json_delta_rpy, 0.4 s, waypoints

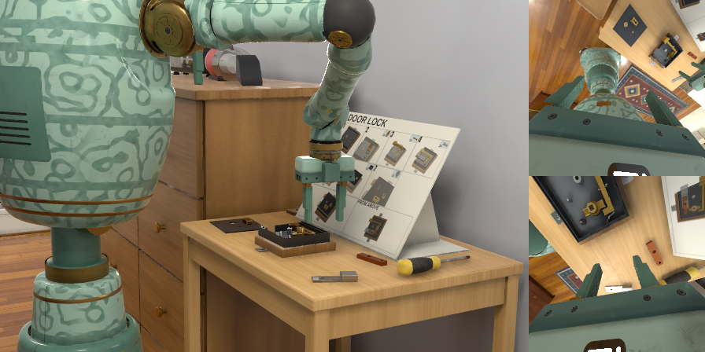R 259 -428 893, 0 0 -100, 72 -70 0, 56. L 330 -19 1143, -12 -16 -98, -16 -97 18, 110. Base. Camera -1076 -1072 1237, 85 50 -18, 51 -86 1

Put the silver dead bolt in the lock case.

{"right": {"position": {"x": -86.5, "y": -92.0, "z": -12.1}, "rotation": {"roll": 0.2, "pitch": -0.2, "yaw": -10.6}}, "left": {"position": {"x": 0.3, "y": 0.0, "z": 0.0}}}
